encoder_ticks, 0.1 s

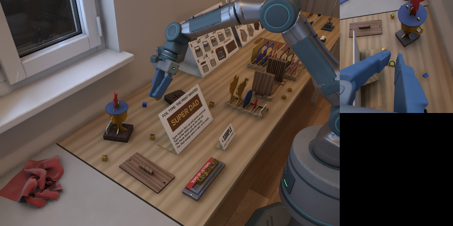R joints 19 39 79 40 60 104, 712 -86 148, 31 48 -82, 64 -74 -20, 16. Torso joints 34. Base. Camera 471 855 785, 15 -79 -60, -98 -18 -1
2262,2489,2944,2505,2729,3228,16,34,0,0,2048

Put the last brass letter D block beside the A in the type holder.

2234,2431,2984,2516,2778,3294,0,34,0,0,2048
